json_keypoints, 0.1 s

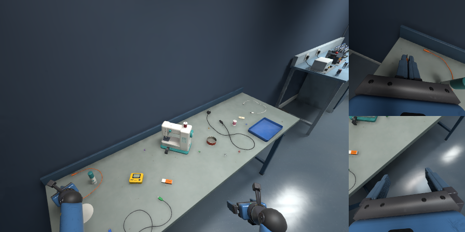R 488 -277 149, 62 7 -78, 11 -99 0, 94. L 563 586 85, 49 69 -53, 81 -58 0, 6. Base. Camera 118 3 896, 80 2 -60, 3 -100 0
{"right": {"points": [413.5, -285.3, 241.9, 482.3, -220.2, 148.7, 494.6, -333.6, 148.4]}, "left": {"points": [503.7, 503.0, 149.0, 573.5, 578.0, 85.1, 552.1, 593.3, 85.2]}, "base": [0.0, 0.0, 0.000]}

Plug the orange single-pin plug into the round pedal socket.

{"right": {"points": [413.5, -285.5, 241.6, 482.4, -220.4, 148.4, 494.7, -333.8, 148.1]}, "left": {"points": [504.3, 496.3, 156.6, 572.7, 572.5, 93.2, 556.6, 584.3, 93.1]}, "base": [0.1, -0.1, 0.000]}
